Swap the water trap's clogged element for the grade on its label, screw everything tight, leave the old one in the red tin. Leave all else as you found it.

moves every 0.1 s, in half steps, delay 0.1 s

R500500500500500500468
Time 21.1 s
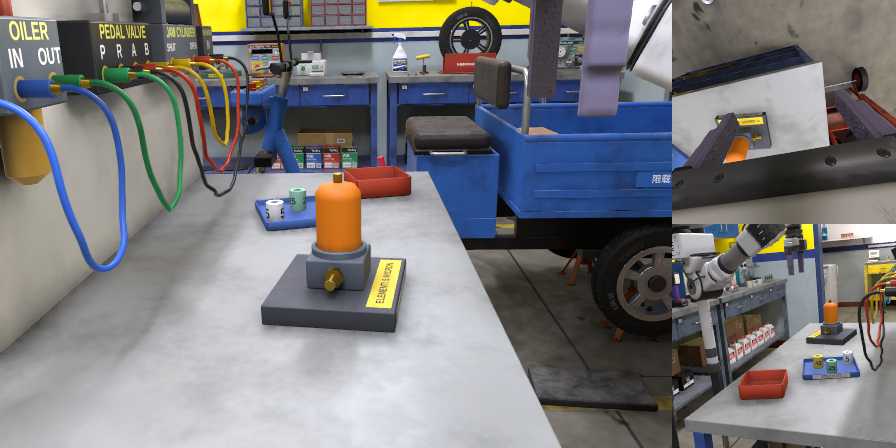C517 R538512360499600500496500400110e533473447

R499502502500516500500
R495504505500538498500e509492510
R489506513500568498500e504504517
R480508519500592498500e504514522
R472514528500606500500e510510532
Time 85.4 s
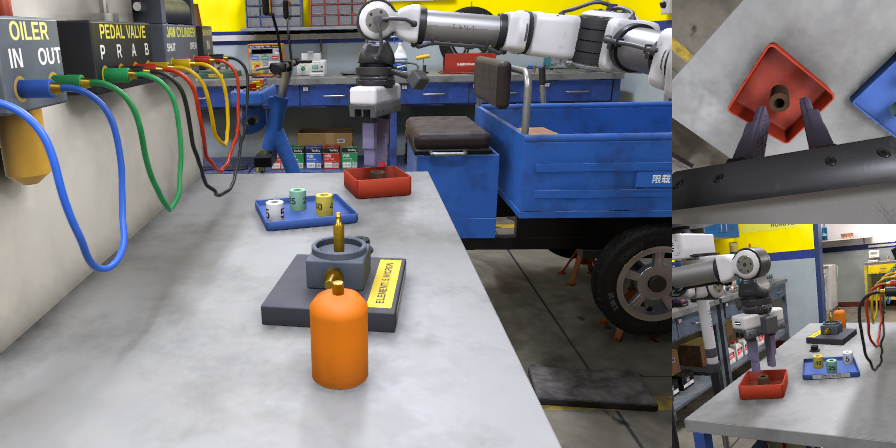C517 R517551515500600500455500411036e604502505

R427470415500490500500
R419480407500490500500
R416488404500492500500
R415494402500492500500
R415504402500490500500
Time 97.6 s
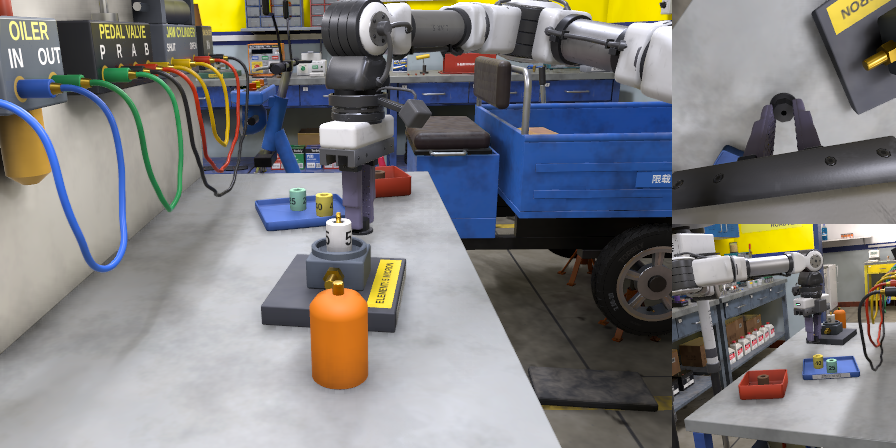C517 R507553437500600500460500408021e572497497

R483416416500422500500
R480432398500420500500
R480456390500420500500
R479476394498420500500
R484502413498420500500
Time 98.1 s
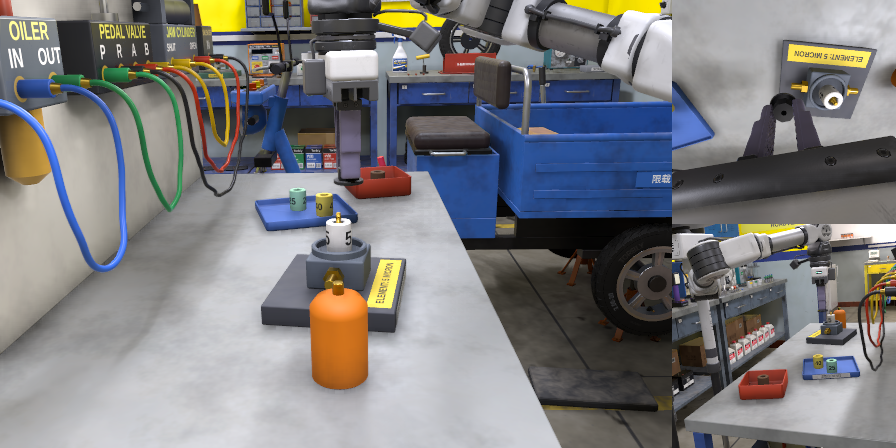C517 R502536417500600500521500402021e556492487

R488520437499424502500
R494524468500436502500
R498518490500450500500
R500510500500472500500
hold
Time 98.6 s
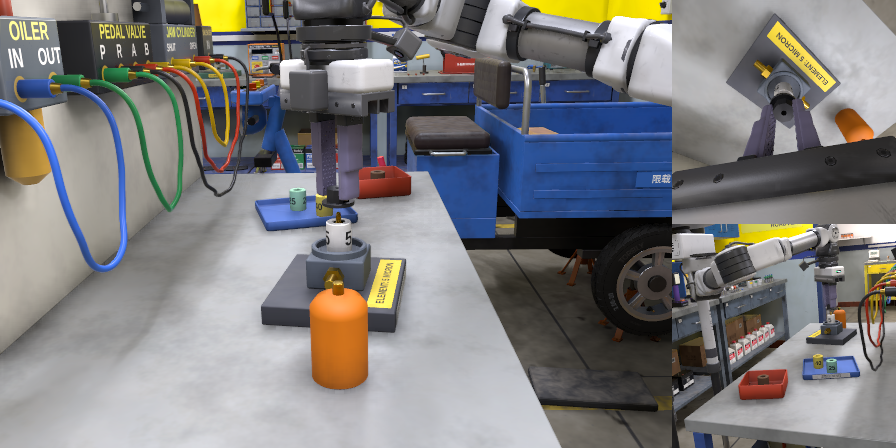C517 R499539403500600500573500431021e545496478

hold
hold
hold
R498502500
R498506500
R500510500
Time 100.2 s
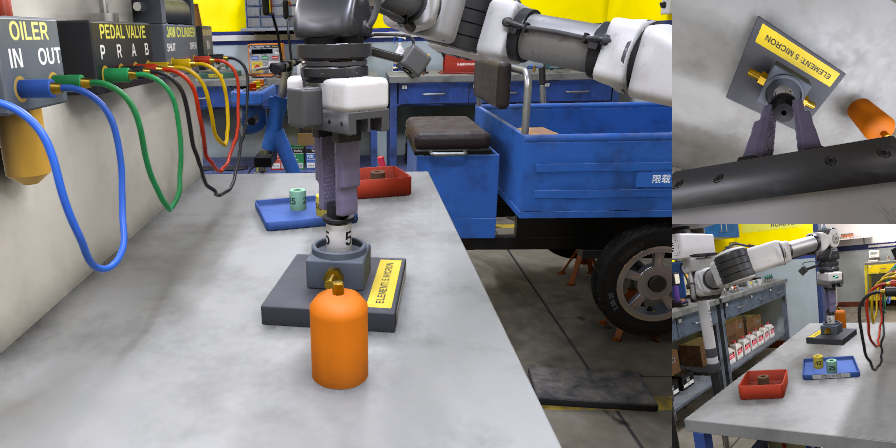C517 R499543403500600500537500407021e546495479

R500500500500612498500
R500502500500610498500e510464498
R500502500500612498500
R500500500500612498500
R500502500499612496500
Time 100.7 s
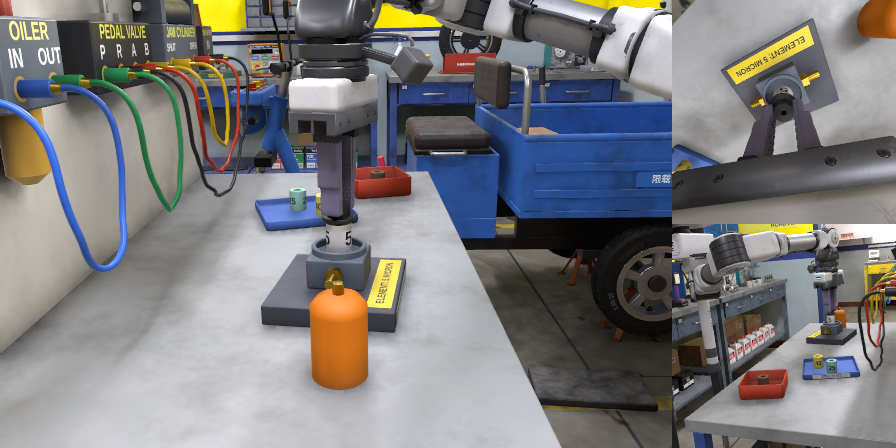C517 R499543403499600500443500418021e548487478

R500502500499612496500
R500502500499612496500e503488497
R500502500500612498500e498504499
R500502498500612498500
R500502498499612496500e496506499
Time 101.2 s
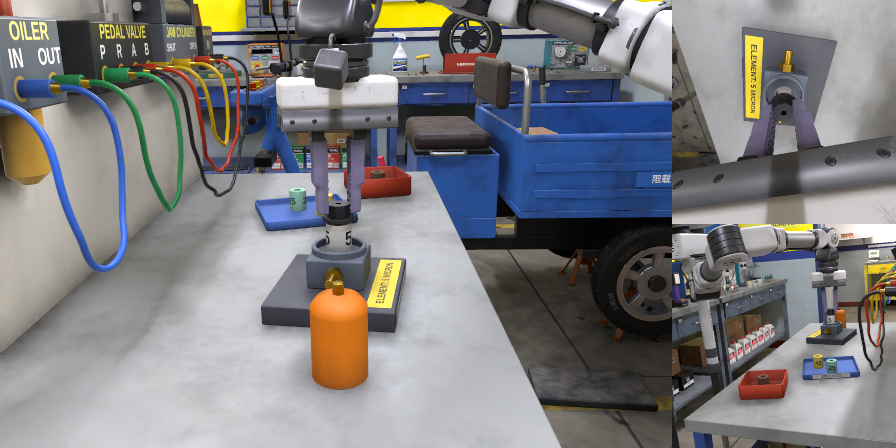C517 R499543403499600500400499492021e550483478

R500502500499612496500e498504499
R500502500499610496500e497500497
R500500500499610496500e498504500
R498500499499612496500e498500499
R498500499499612496500e496506499
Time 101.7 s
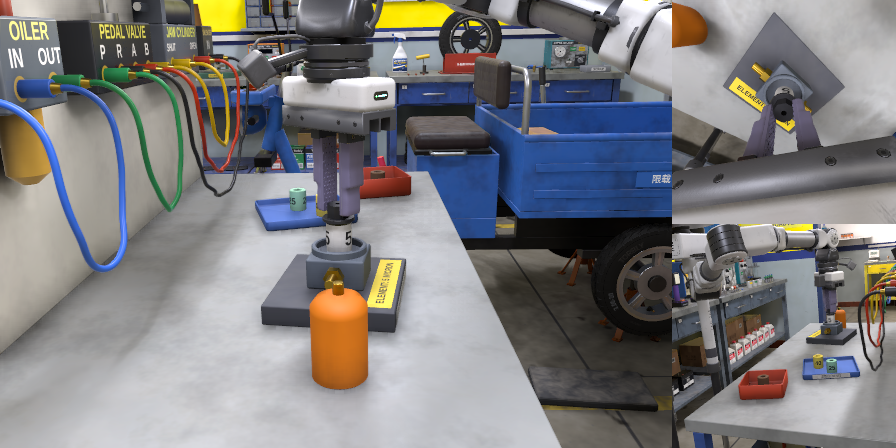C517 R500543403499600501445499584021e550482478

R498500499500612498500e499506502
R498498500500612498500
R498498500498612499500e500504502
R498498500498612499500e498506500
R498498500500606498511
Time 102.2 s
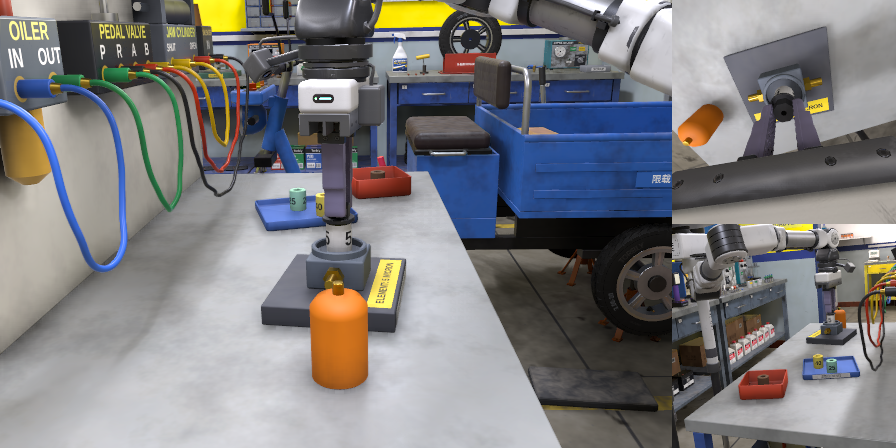C517 R500543403500600501530500595021e550482477

R498498500500570498500
hold
R498498500
hold
hold
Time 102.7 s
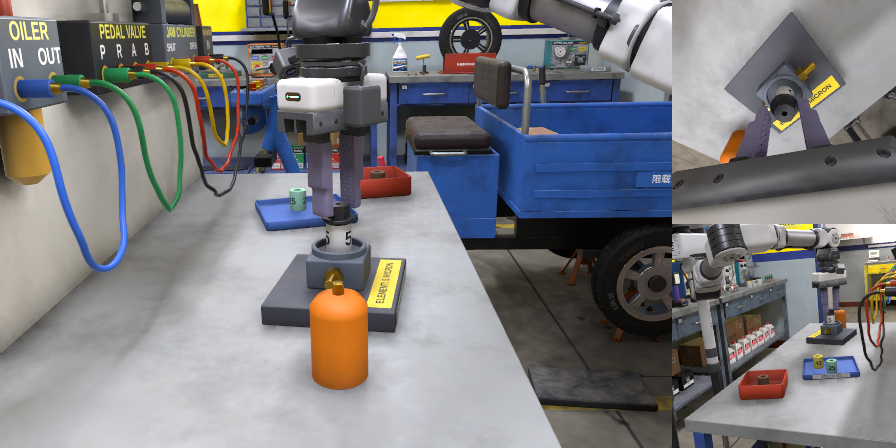C517 R499542403500600500565500576032e550480477

R500500500500492500500
R500500500498456500500
R500500500498418500500
R500502500500394502500
R500500500500390502500
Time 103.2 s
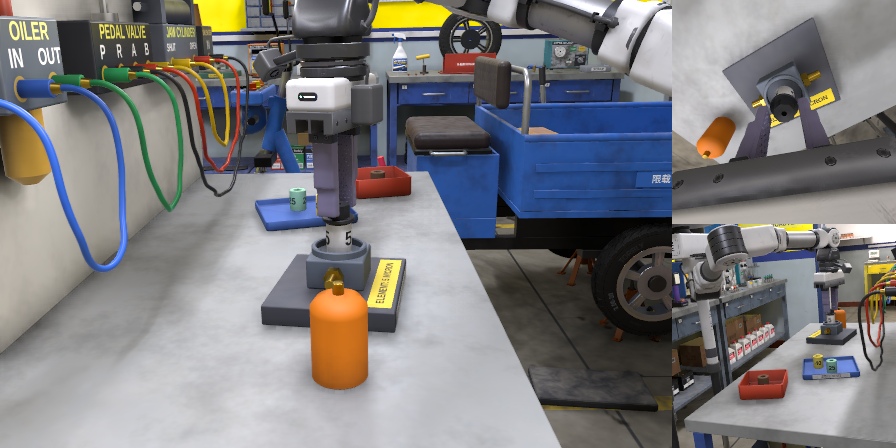C517 R499542403500600500533500594032e549483478

R502500500500388502500
R500500500498388500500
R500500500498388500500
R500500502500390500500
R500500500500390502500
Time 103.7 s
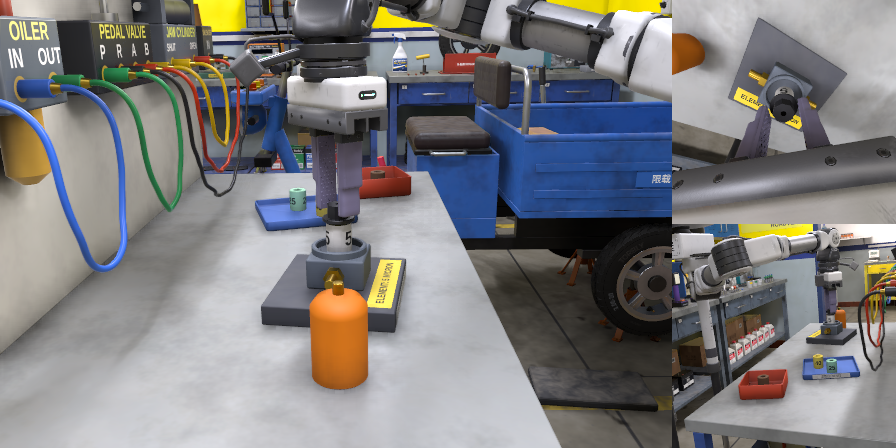C517 R499542403501600500432501573032e547493479

R500500500500390502500
R500500500499388502500
R500500500498388500500
R500502500500388500500e495510497
R500500500500390502500e500496498
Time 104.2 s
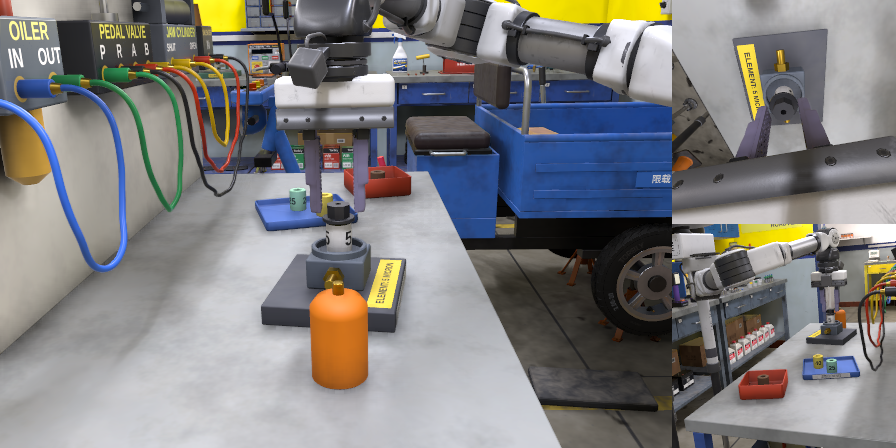C517 R499542403500600500400500495032e545498479

R500500500500390502500
R500500500500390500500
R500500498500388500500e502492501
R500500500498388500500e504486501
R500498502499388502500
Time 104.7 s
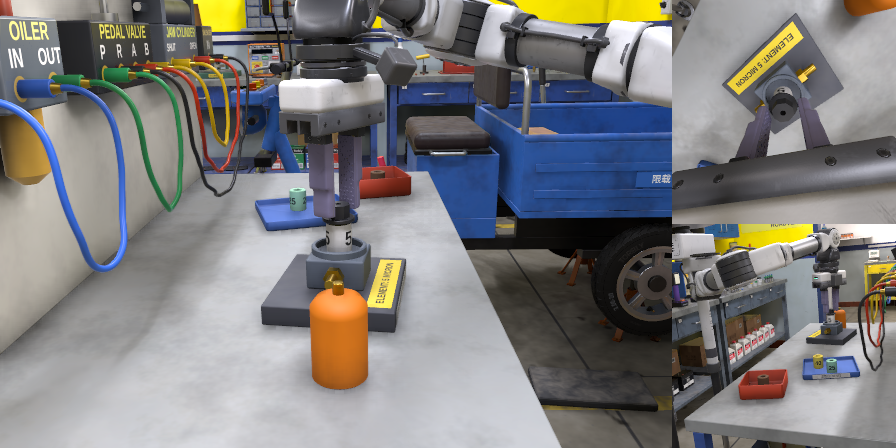C517 R499543403500600500449500414032e545499479

R500502500500390500500
R500502500500390502500e502492500
R500500500500388502500e504484501
R500498502500388502500
R500500500500396500477
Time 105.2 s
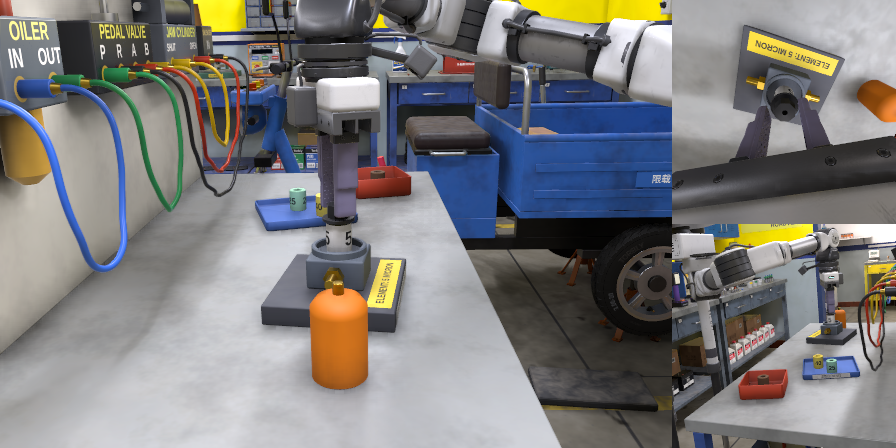C517 R499542403500600500543500410032e545497479

R500502498500430500500
R500500500500468500500
hold
hold
hold
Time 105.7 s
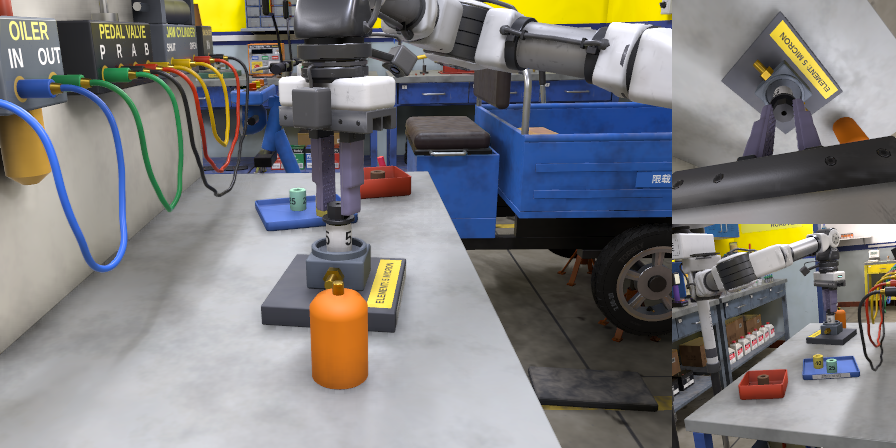C517 R499543403500600500576500435022e545500479

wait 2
R498500500500544500500
R498500500500588500500
R498500500500610500500
R498500500500612498500
R498500500500614498500
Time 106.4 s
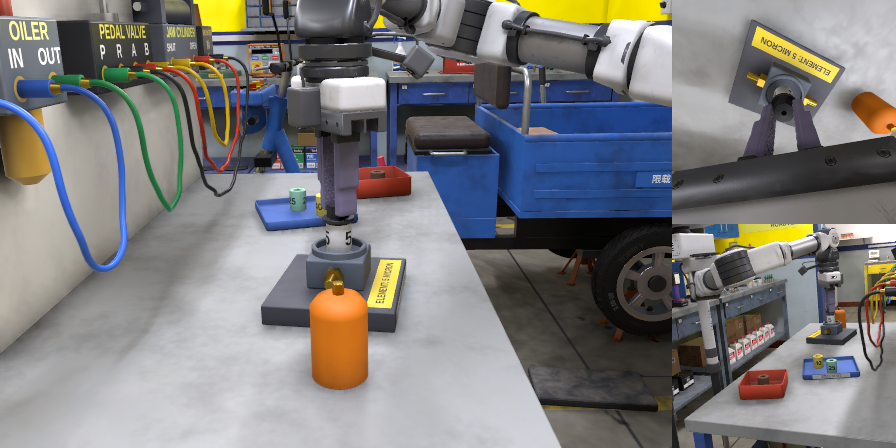C517 R499543403500600500537500407021e545497479

R498500500500614498500
R498500500500614498500
R498500500500614498500
R498500500500614498500
R498500500499614496500
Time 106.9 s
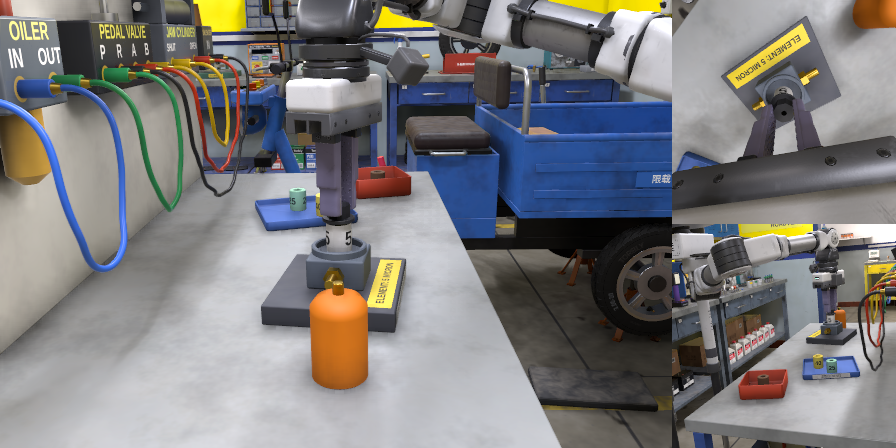C517 R499543403499600500436500423021e548489479

R498500500499614496500
R498500500500614498500
R498500500501612498500e503482495
R498500500501612498500e500496498
R500500500500614498500e500498498
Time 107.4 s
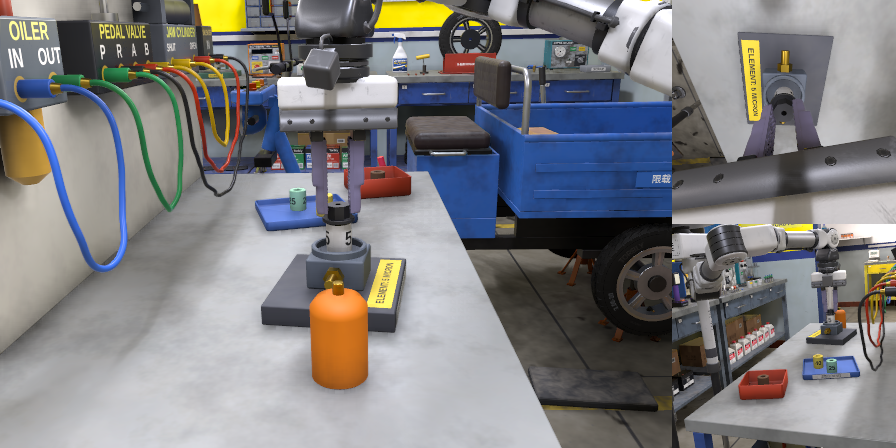C517 R499543403499600500401499510021e549483478

R500500500499614496500e496510501
R500500500499614496500
R500500500499612496500e498502499
R500500500499612496500e498506500
R500500500499612496500
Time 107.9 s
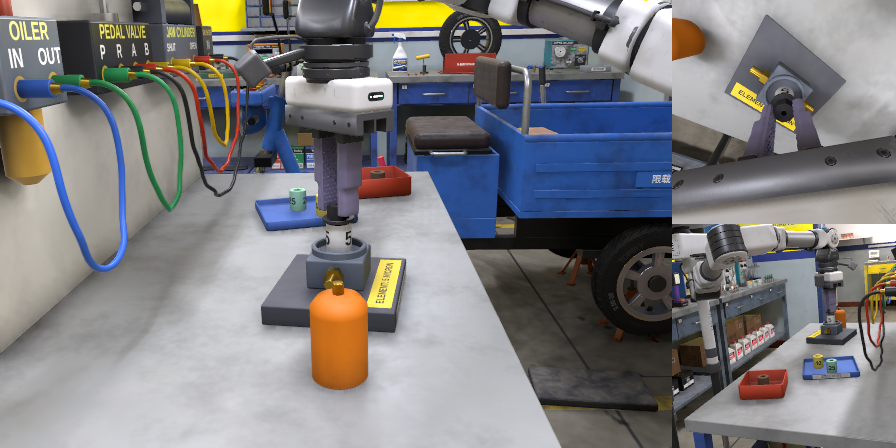C517 R499543403499600500446499584021e550482478

R500500500499612496500e499506502
R500500500500612498500e499506502
R500500500500612498500e500500500
R500500500500612498500e501504504
R500500500500612498500
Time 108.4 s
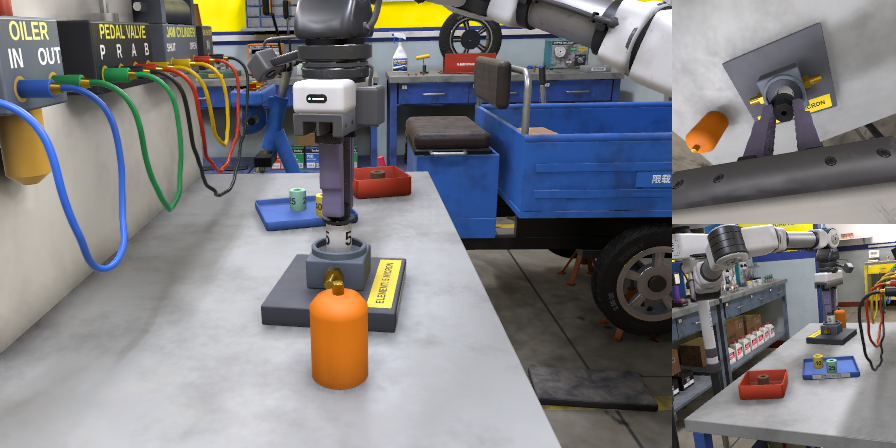C517 R499543403500600501548500587021e549483478

R500500500500612498500e498504500
R500500500498612499500e500504502
R500500500498604499511
R500500500498568499500e503490497
R500500500500528498500
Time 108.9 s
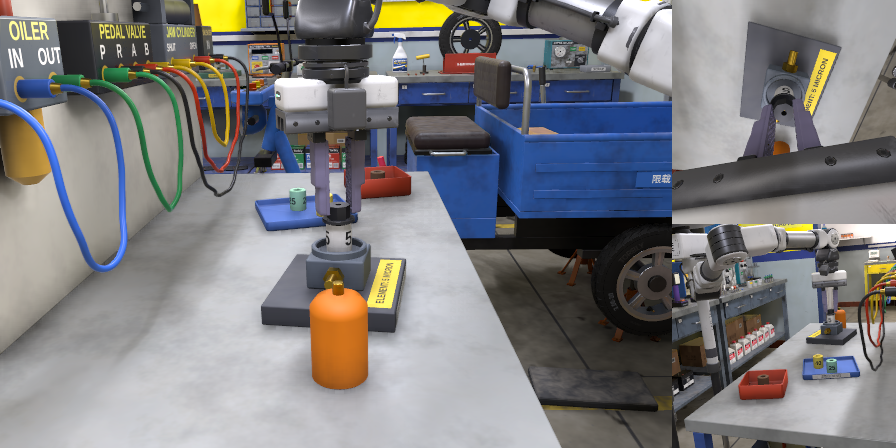C517 R499543403500600500598500520021e550482477

hold
hold
R500500500498500500500
R500500500498494500500
R500500500500456500500
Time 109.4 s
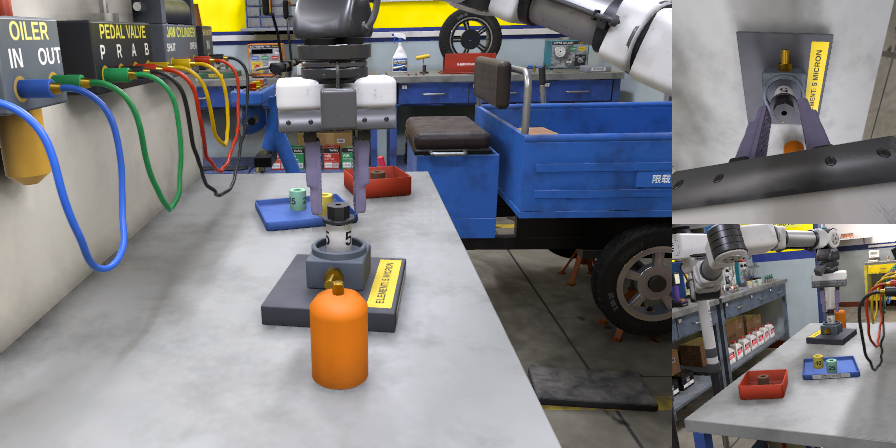C517 R499543403500600500600500507032e550482478

R500500500500416500500
R500500498500394500500
R500500500500390502500
R500500500499388502500
R500500500498388500500
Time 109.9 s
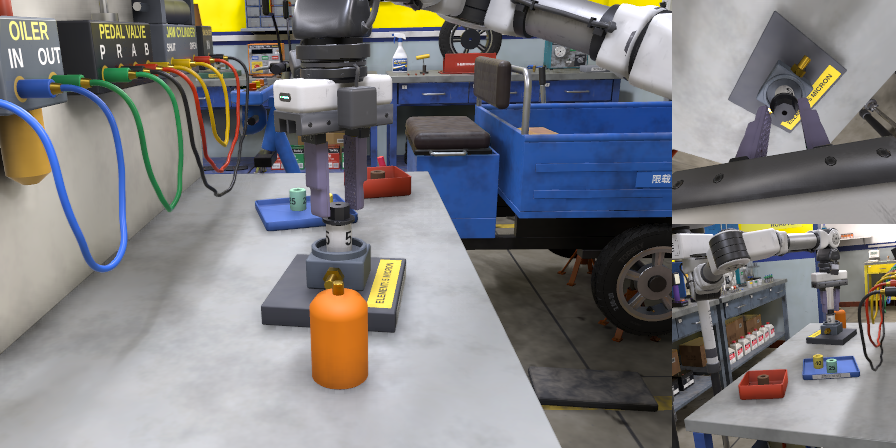C517 R499543403500600500573500568032e548487478

R500500500500390500500e491536504
R500500500500390502500
R500500500500388502500
R500500500500388502500
R500500500498388500500
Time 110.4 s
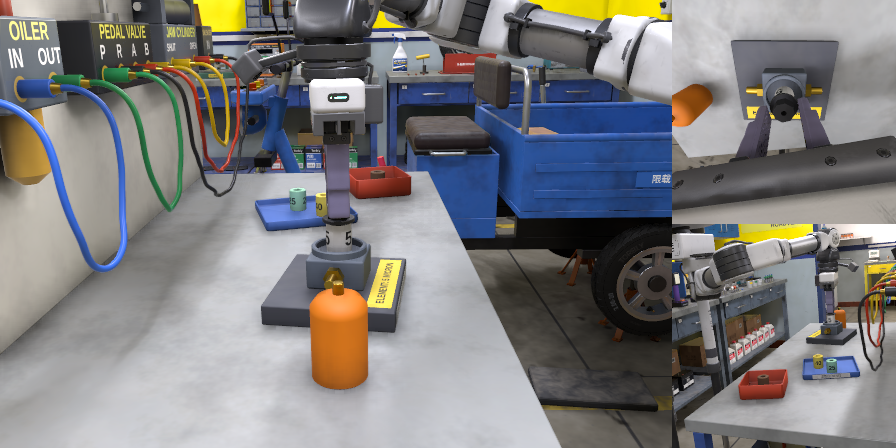C517 R499543403500600500475500597032e546496479

R500500500498388500500
R500500500500390500500e500498500
R500500500500390502500e502490500
R500500500500390502500
R500502500498388500500e498510500
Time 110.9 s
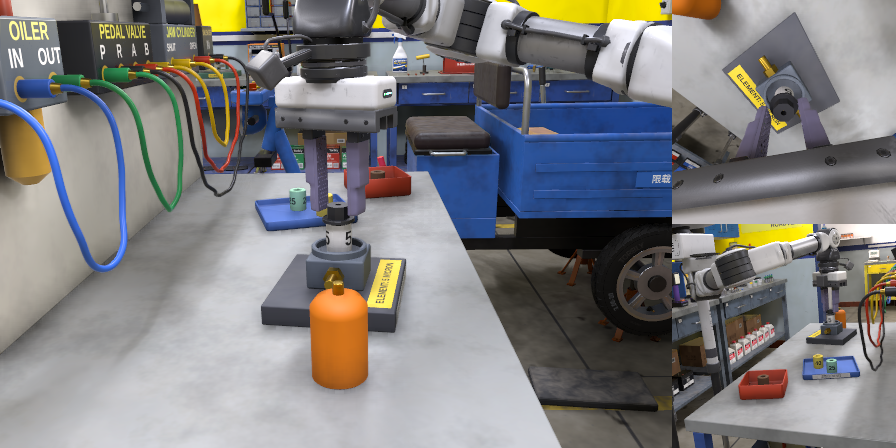C517 R499543403500600500410500543032e545498479

R500500500498388500500e502490500
R500500500499388502500
R500500500500388502500
R500502500500388500500e495512497
R500500500500390500500e501486498
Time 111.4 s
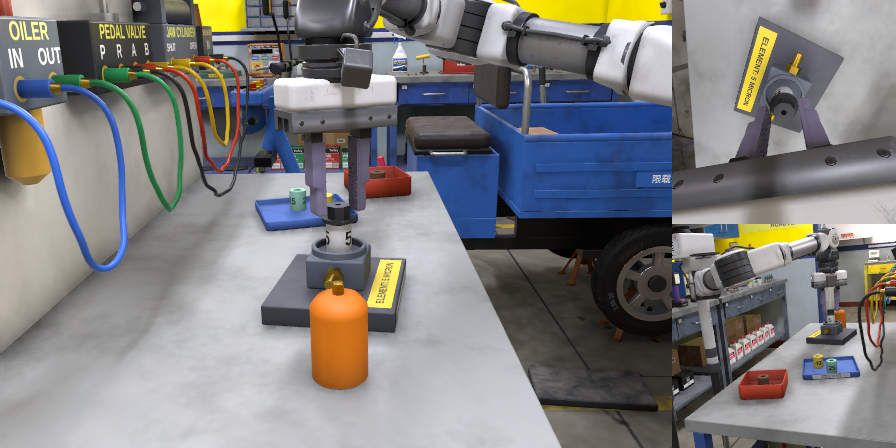C517 R499543403500600500420500440032e545499479

R500498500500390502500
R500498500499390502500
R500502500498388500500e498512500
R500502500500388500500e504484501
R500500500500388502500
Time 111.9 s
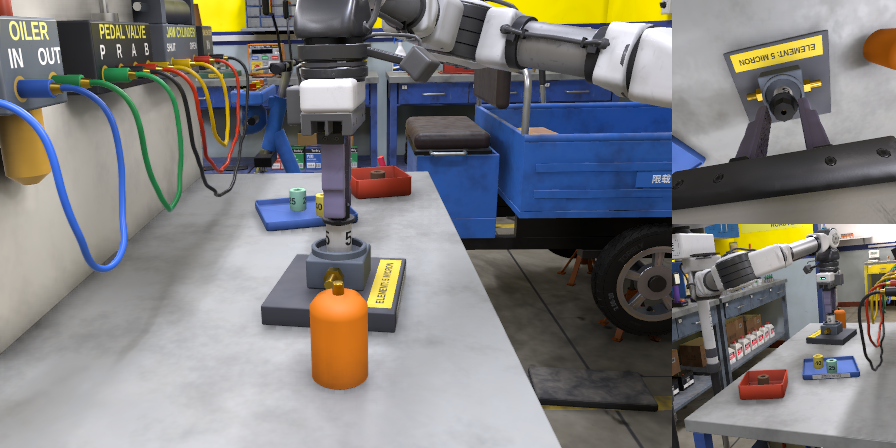C517 R499543403500600499495499400032e545500479

R500498500500390502500
R500500500500396500477
R500500500500430500500
R500500500500468500500
hold
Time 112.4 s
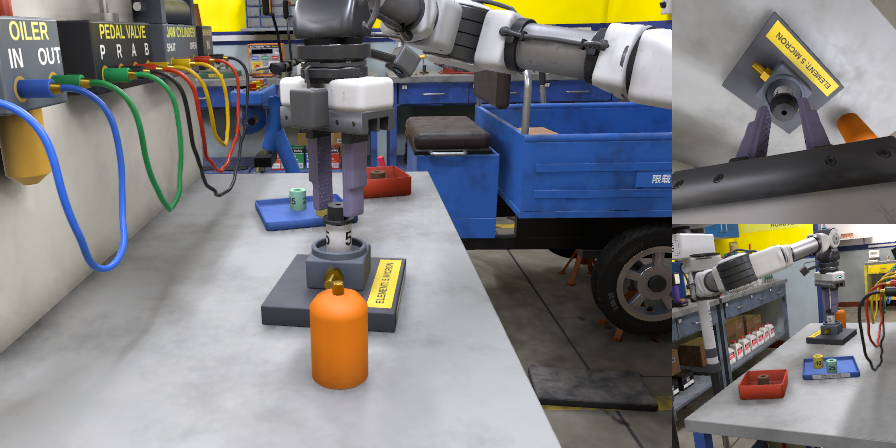C517 R499543403500600500573500432032e544501479

hold
hold
hold
hold
R498500500500544500500
R498500500500586500500
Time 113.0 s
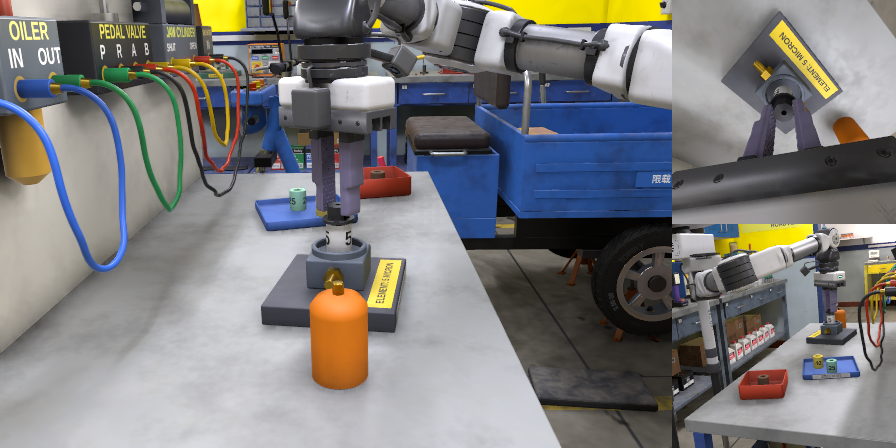C517 R499543403500600500569500428021e544501479

R498500500500610500500
R498500500500612498500
R500500500501614498500
R500500500501614498500
R500500500500614498500
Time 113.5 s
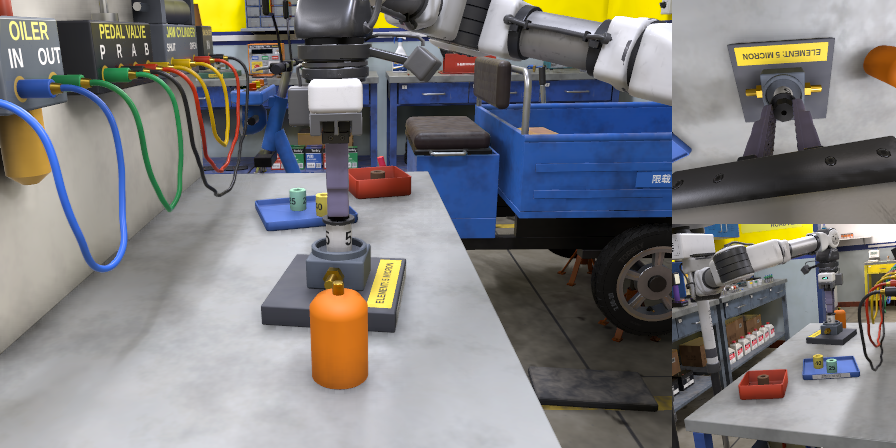C517 R499543403500600500479500402021e546494479

R500500500500612498500
R500500500501612498500
R500500500499612496500
R500500500499612496500
R500500500501612496500
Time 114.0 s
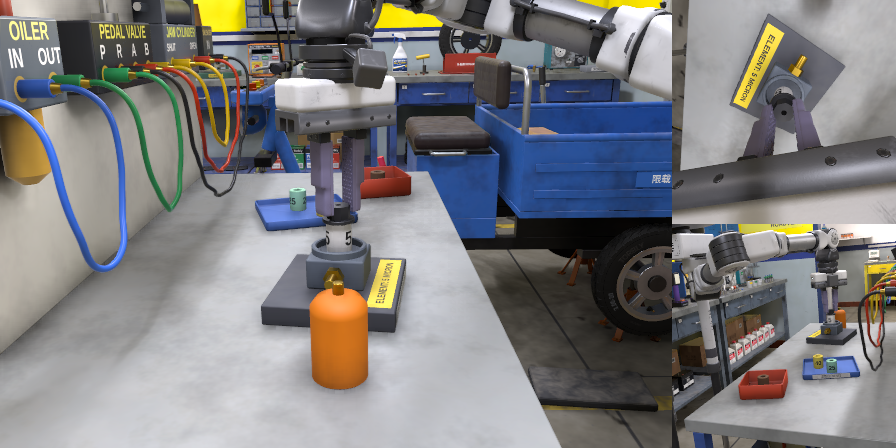C517 R499543403499600500411499454021e548488479

R500500500501612498500
R500500500501612496500e499494496
R500500500499612496500
R500500500499610496500e496508499
R500500500500612498500e496506499
